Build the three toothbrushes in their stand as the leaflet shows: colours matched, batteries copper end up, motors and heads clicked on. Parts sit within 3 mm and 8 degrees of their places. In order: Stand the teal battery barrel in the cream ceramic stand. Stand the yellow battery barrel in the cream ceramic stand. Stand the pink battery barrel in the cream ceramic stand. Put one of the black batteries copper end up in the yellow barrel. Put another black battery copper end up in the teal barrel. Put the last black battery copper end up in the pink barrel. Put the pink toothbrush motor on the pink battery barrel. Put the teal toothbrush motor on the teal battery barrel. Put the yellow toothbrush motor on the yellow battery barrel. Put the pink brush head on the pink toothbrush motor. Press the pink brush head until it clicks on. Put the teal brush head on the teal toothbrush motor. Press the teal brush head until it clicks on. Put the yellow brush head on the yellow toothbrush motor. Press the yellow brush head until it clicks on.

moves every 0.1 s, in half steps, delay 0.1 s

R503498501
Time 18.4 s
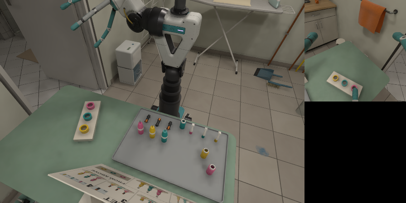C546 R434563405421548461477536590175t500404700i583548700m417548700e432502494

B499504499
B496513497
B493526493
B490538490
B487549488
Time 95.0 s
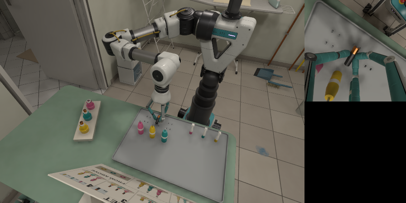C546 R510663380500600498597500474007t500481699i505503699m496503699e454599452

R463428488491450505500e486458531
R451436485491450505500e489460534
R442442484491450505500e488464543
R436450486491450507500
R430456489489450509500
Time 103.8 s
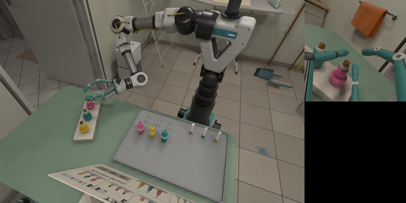C546 R417648407407508464464503593040t500473699i523513699m477513700e457598507

R504442456500496454500m499500500
R514454446499496450500
R526464442501496449500
R536472442501496449500
R544476443501496449500
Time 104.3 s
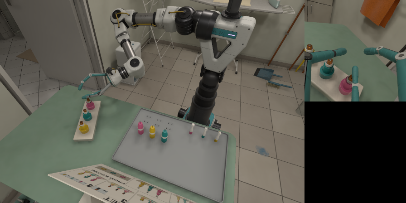C546 R419640397415537463465514593044t500472699i524514699m475514700e456592508

R549478446499498447500
R556482449499498447500
R559484452499498447500
R563486454502500448500
R566486454502500448500e486482460
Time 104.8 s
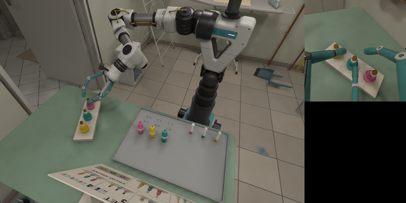C546 R430639387434565462471526592044t500471699i524514699m475514700e454590501

R570488456502502448500
R574488455502504448500
R580490456505504448500
R587492455508506448500
R594494455512508450500
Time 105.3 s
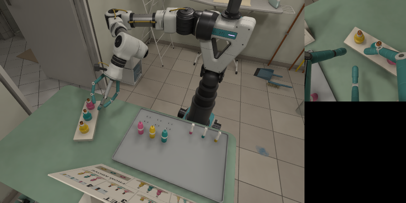C546 R446639378460585464484532593044t500471699i524514699m475514700e451587489

R604494454516510452500
R614496454520512454500
R622500455525514458500
R628508459533516464500e505492369
R629516463538518470500
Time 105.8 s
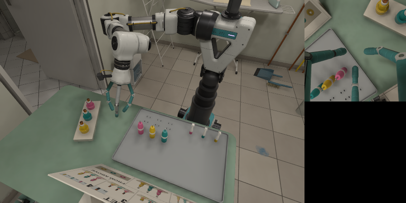C546 R469639369488597478501522598044t500471699i524514699m475514700e450587467

R609530474536516477500
R580540483529512485500
R548534493
R523520497509504495500
R510506500
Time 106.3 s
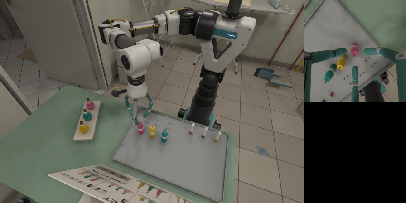C546 R487646366499600499511501599044t500471699i524514699m475514700e453588450

hold
hold
hold
R503532500
R503564500
R501594502
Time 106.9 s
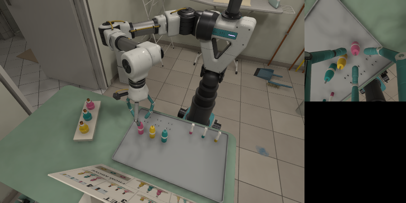C546 R488649366500600500512500599044t500471699i524514699m475514700e453590450

R501598502t500502500i498498500m503498500
R501582502t500503499i496497499m505497499
R503558500t500511497i486492496m515492496
R503532500t500501500i498499500m502499500
Rt500507498i491495497m510494497
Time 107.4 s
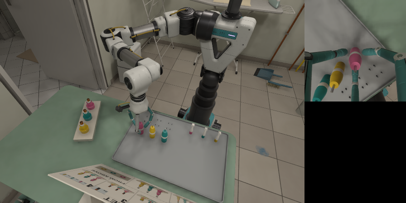C546 R488666366500600500512500599025t500479697i516509697m485509698e453597451

R503504500t500496502i507503502m493504502
Rt500499502i503502502m497502502
Rt500504499i493496498m508496498
Rt500516495i477487492m523487492
Rt500501501i500500501m500500501
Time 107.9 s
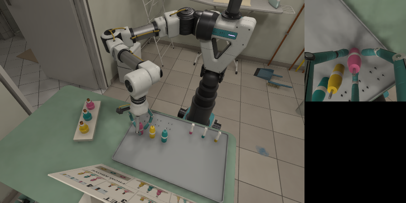C546 R488667366500600500512500599024t500479698i515509698m486508698e453598451

Rt500505500i494497499m506497499
Rt500514496i483490494m518490493
Rt500523491i471483487m529483486
hold
Ri472483486
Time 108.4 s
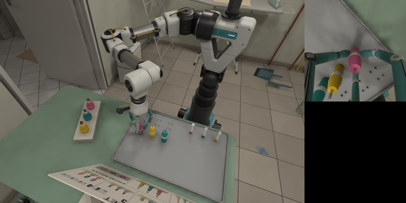C546 R488667366500600500512500599021t500482698i515509699m487509699e453597451

Rm527482486
hold
hold
R503472500496504501500
R501448504492508503500e492474519
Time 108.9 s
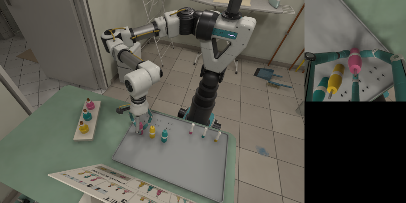C546 R488667366500600500512500599021t500481698i514509698m487508698e453597452

R493422511482516506500
R482414519476524508500
R463418531470530511500
R444426541470534511500
R425438551470536511500
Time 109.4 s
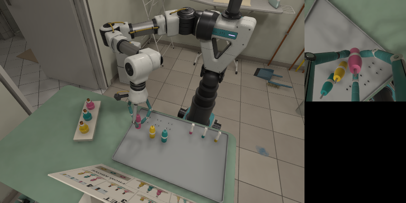C546 R483653369494599486525515596021t500481698i514509698m487508698e450591464

R415450556473538508500
R404458562477540506500
R396464566480542503500
R389468566486542498500
R386472569491544495500
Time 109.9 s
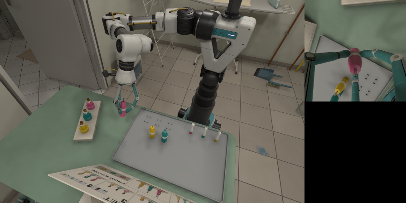C546 R464643379484595472549532581021t500481698i514509698m487508698e451588489

R384474565499544488500
R385476564504542482500
R387478560507540477500
R393482558510536474500
R398484554513534472500
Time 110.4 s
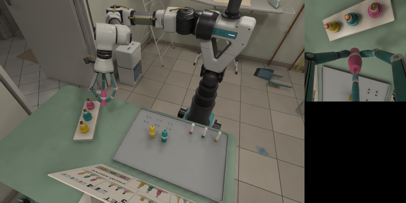C546 R440639392487596477573525563021t500481698i514509698m487508698e453584500

R404490549514534469500e495488484
R409496546515532468500e493492475
R415506544515530468500
R434524536513524472500
R457538523511520479500
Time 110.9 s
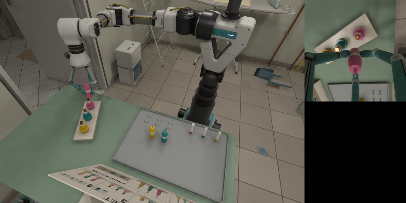C546 R421639402505599488589501546021t500481698i514509698m487508698e452583495

R480532513
R492518506503506495500
R500504503
hold
hold
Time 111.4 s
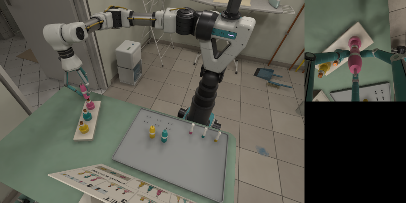C546 R418644405512599491591492540021t500481698i514509698m487508698e451584493

R500514500502500499500
R497528500502500496500
R497532500
R500522500
R506512501
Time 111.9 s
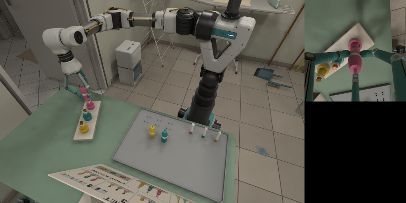C546 R417649405514599492591490540021t500481698i514509698m487508698e451586492

R507504499
R508502497
R509500495501500502500
R511502494506500511500
R513504495511500517500
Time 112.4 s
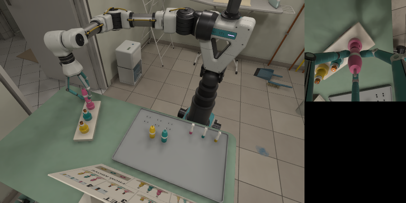C546 R418650404513599493591491540021t500481698i514509698m487508698e451586491

R511502494511500517500
R508500497t500520493i472482486m526482486
hold
hold
hold
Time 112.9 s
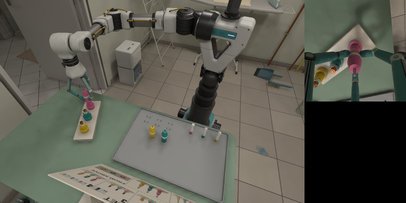C546 R418651404506600497592496540021t500480698i514508698m487507698e451586490

R504498499504500505500i473484487m526483487
R506500498506500508500
R506508498506500508500
R506516501
R504522502
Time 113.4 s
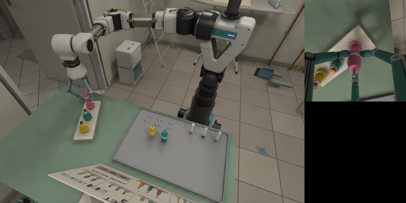C546 R418652404502600500592498539021t500481698i514508698m487507698e451587489

R504524502
R501524502
R501522502
R501508502t500522493i473484489m527485488
R501496502
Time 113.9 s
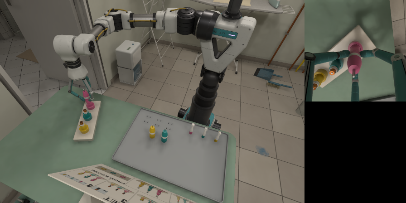C546 R418652404501600500592499539021t500481698i514509697m488507698e451587489

R501488502
R504482502
hold
Rt500514496i480488492m518488492
R504490502t500513496
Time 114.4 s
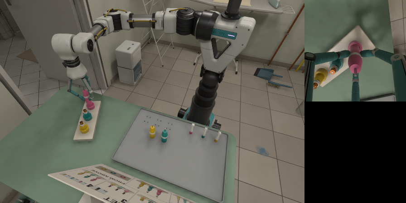C546 R418651404502600501592498539021t500481698i515509698m488508698e451587489

hold
Ri480489492
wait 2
R503500500
R503504500
R503508500
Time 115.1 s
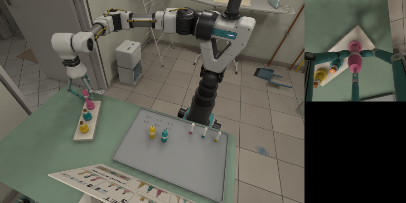C546 R418650404502600501592498539022t500481698i515509698m488508698e451587489

R503508500t500511497i485492495m513491495
Rt500504499i495497498m505497498
Rt500499500i501500500m499500500
Rt500499500i501500500m499500500
Rt500498500i501501500m499500500
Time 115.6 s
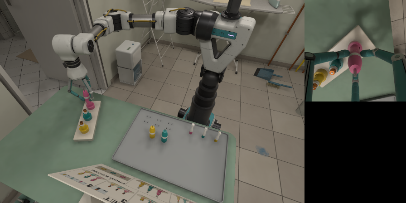C546 R418652404502600501592498539027t500478698i517510698m485509699e451587489

Rt500498500i502501500m499501500
Rt500498500i502501500m499501500
R503498500t500499500
Ri502501500m495503500
Rt500499501i503501501m495503501
Rm495502501
Rt500499501i502501501
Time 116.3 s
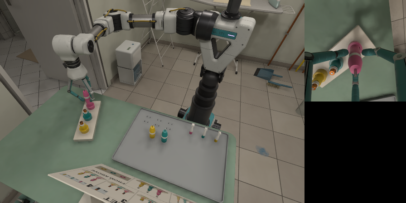C546 R418652404502600501592498539037t500475699i522512700m479512700e451587489

Rt500499500
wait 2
R503468500t500497500i503502500m497502500
R503436500
R503398500
R507380499498500501500e497468487
R522390496487500503500
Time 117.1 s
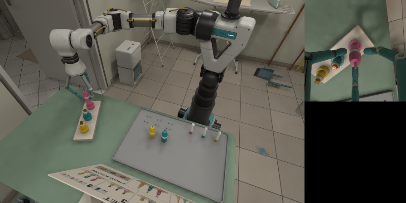C546 R418642404502600500592498539044t500472699i525514700m476514700e450584488

R540414489471500505500
R560444483459500506500
R574468478454500506500
R583484470451500503500
R590492465450500501500
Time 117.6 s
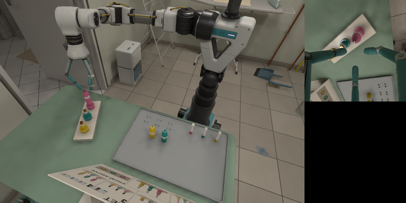C546 R427628399498598479592510538044t500472699i525514700m476514700e454581502

R599496464449498497500
R605498459451498493500
R614502454452496487500
R619506448456496483500
R624508444464494480500
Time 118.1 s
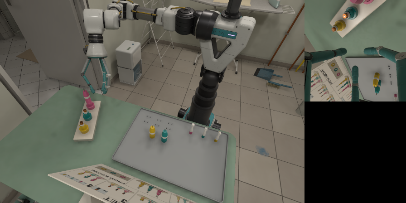C546 R447628389501585448592519534044t500472699i525514700m476514700e460580518

R626508440474494480500
R626508437486494478500
R626508434498492478500
R628508433514492482500
R627508432525492486500e454518369
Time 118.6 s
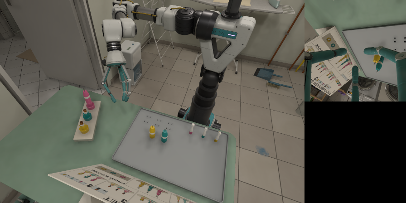C546 R473629376515577438593510536044t500472699i525514700m476514700e456583510

R625508430535494493500
R622508432543494500500
R615510436546496507500
R607512439547498512500
R599516445547498514500e512484298
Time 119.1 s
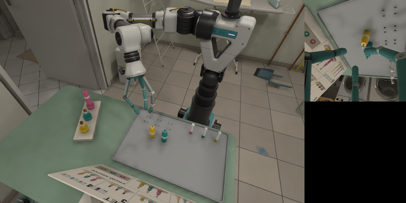C546 R497633364520590460592498540044t500472699i525514700m476514700e450585471

R593522450546498520500e527476307
R583534453544500524500
R573544461542500525500
R553554471536500523500
R534554481526500517500
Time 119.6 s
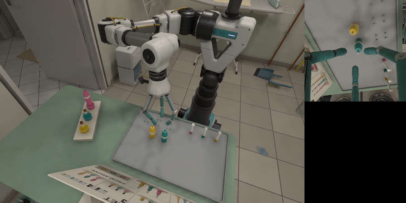C546 R513640356506599491592498540044t500472699i525514700m476514700e458581435

R515542493515500513500
R507522499508500507500
hold
hold
hold
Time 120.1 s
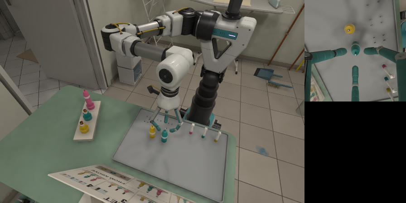C546 R516647355500600500592500540044t500472699i525514700m476514700e461582428

R503532500
R501566502
R501594502
R501598502t500502500i497498500m503498500e499548508
R503582500t500503500i495497499m505497499
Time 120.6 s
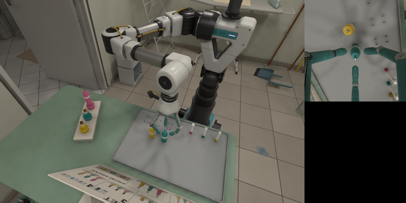C546 R515657355500600501592500540044t500472699i525514700m476514700e461589429

R503560500t500511498i486492496m514492496
R503534500t500501500i498499500m502499500
Ri504502502m496502502
Ri507504502m493504502
Rt500502500i498499500m501499500
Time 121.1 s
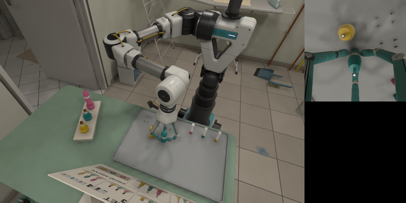C546 R515667355500600500592500540035t500475699i520512700m480512700e461593429

Rt500504501i495497500m505497500
Rm505497500
Rt500505500i496497500m504498500
Rt500506500i495497500m505497500
Rt500501500i499500500
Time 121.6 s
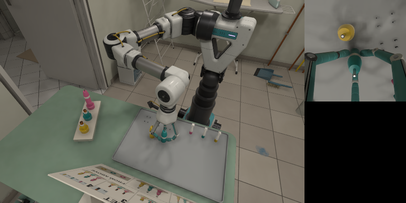C546 R515667355500600500592500540025t500481700i516509700m484509700e461593429

Rt500509497i489493496m511493496
Rt500519493i477487490m522487490
Rt500526489i468481484m531482484
Rt500525490m530482485
hold
Rt500523492m529481485
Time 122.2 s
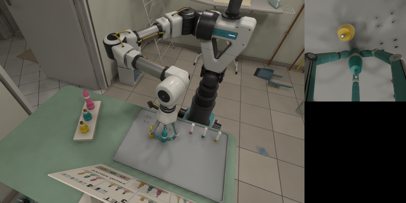C546 R516667355500600500592500540021t500483699i515509699m487509699e461593429

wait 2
R502474503495502496500
R501450504489504493500
R496424505480508488500
R490414510472512481500
R481410512466516476500
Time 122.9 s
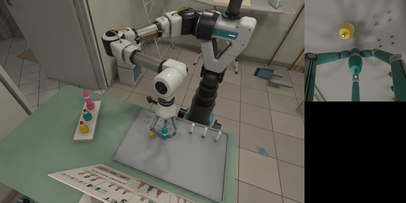C546 R515658355505599491593498536021t500483699i515509699m487509699e458590436

R474410518462516474500
R459414522462518474500
R447420526462518474500
R431430531460518475500
R416440538460520478500
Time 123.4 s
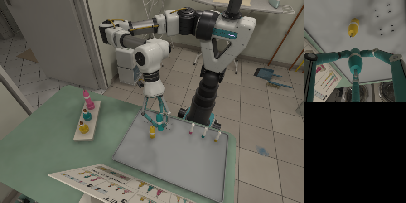C546 R507641358520591464596489526021t500483699i515509699m487509699e450589464

R399452543460522481500
R386460549461524485500
R377470550466526489500
R371476550472526494500
R371482550480526498500
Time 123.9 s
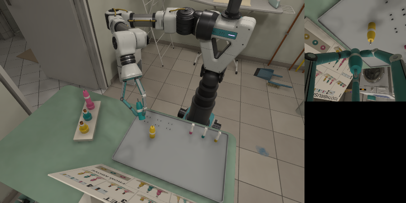C546 R484632365521576439598484514021t500483699i515509699m487509699e453587499

R369486546490526500500
R370490545500526503500
R370492545510526503500t500522492m529480484
R371494542520526502500
R371496540530526502500
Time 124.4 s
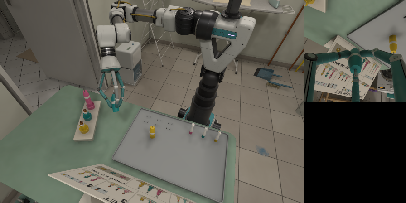C546 R456631374510576436599484496021t500482699i515509699m487509699e457583512

R374500537537526502500e482500458
R379502533543524500500
R388506532544522498500
R395512528546520497500
R407524524548520496500
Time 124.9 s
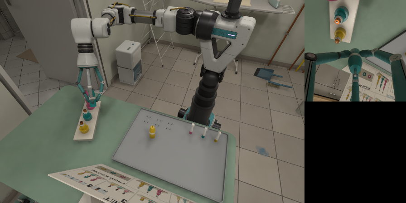C546 R431633382502591458596487477021t500482699i515508699m487508699e453584500

R419536520546518494500
R444550513542516495500
R466556509533512497500
R485542504
hold
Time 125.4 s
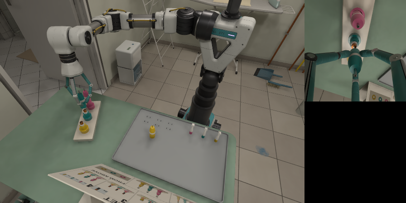C546 R419643386502599483593492465021t500482699i515508699m487508699e450586484

hold
hold
hold
R501514502502500499500
R502528503503500498500e498500491
R501532504e498504491
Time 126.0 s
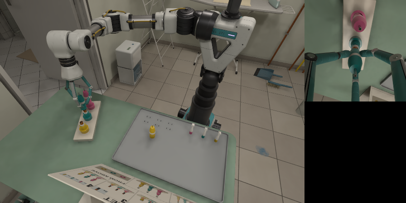C546 R419645386502599485593492464021t500482699i515508699m487508699e450587483

R501522502502500499500
R504512499
R505506496
R504502495
R504500492502500499500
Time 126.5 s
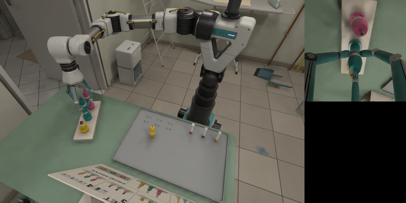C546 R419650386503599486593492464021t500482699i515508699m487508699e450587482

R504502492511500501500
R505504491521500504500
R505504491519500505500
R506500495512500503500
R503498500
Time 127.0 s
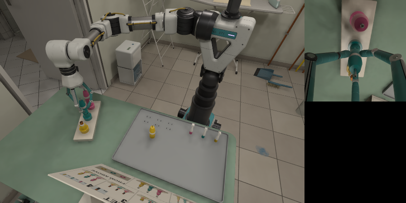C546 R419651385502600495593496463021t500482699i515508699m487508699e450587475

Rt501522493i468481484
hold
hold
R504498499506500501500
R503500498511500501500
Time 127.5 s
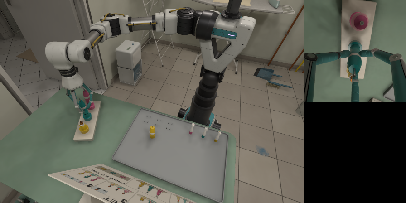C546 R419651385502600496593497463021t500482699i514508699m486508699e450588474

R503508498
R503516498
R503522500
R503526500
hold
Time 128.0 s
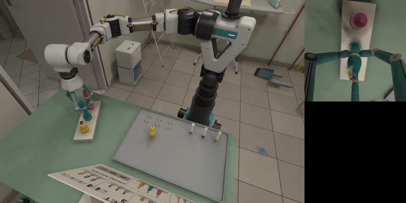C546 R419652385501600501593500463021t500481699i514508699m486507698e450588471

Rt500525490i470483486m529483486
R502510503
R502498503502500499500
R502488503
R501482502
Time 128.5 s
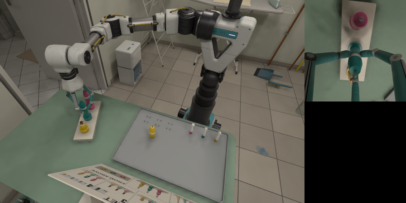C546 R419652385501600501593500463021t500482698i514509699m486508698e450588471

hold
R504484502
hold
hold
hold
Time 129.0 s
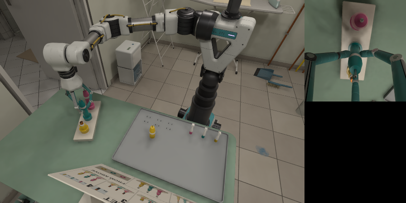C546 R419651385501600501593499463021t500482698i514509699m486508698e450587471

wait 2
R503502500
R503506500
R503510500
R503508500t500518494i477486490m523487490
Rt500506498i492495497m508495497
